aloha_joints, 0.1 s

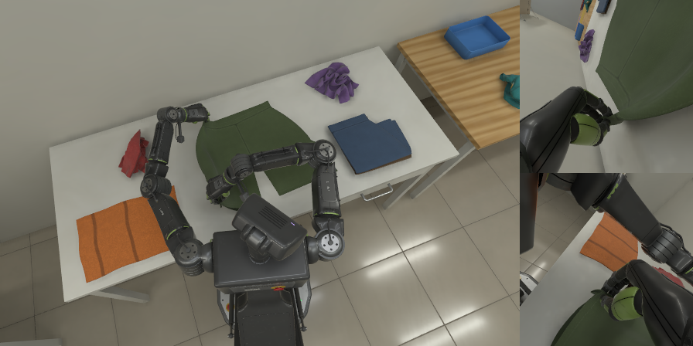R joints 95 9 -76 111 100 -66 3, 268 133 937, -2 -1 -100, -20 98 -1, 0, tips 16 47 121, 19 61 126, 3 59 125, -13 54 122, -27 56 109. L joints 78 31 -57 50 96 -66 -79, 694 213 870, 44 0 -90, -16 98 -8, 0, tips 14 -53 118, 24 -60 126, 4 -50 123, -12 -51 122, -27 -52 109. Torso joints 277. Base. Camera -168 -2 2066, 43 -2 -90, -9 -100 -2
[1.366, 0.533, -1.001, 0.866, 1.670, -1.147, -1.372, 0.00, 0.014, -0.053, 0.118, 0.024, -0.060, 0.126, 0.004, -0.050, 0.123, -0.012, -0.051, 0.122, -0.027, -0.052, 0.109, 1.662, 0.150, -1.321, 1.935, 1.740, -1.145, 0.051, 0.00, 0.016, 0.047, 0.121, 0.019, 0.061, 0.126, 0.003, 0.059, 0.125, -0.013, 0.054, 0.122, -0.027, 0.056, 0.109, 0.277, 0.000, 0.000, 0.000]

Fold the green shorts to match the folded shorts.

[1.383, 0.523, -1.001, 0.862, 1.665, -1.157, -1.359, 0.00, 0.017, -0.057, 0.117, 0.021, -0.045, 0.121, 0.004, -0.051, 0.123, -0.012, -0.051, 0.122, -0.027, -0.052, 0.109, 1.687, 0.189, -1.269, 1.926, 1.808, -1.195, 0.017, 0.00, 0.020, 0.077, 0.103, 0.020, 0.036, 0.115, 0.004, 0.048, 0.120, -0.013, 0.053, 0.122, -0.027, 0.055, 0.109, 0.277, 0.000, 0.000, 0.000]
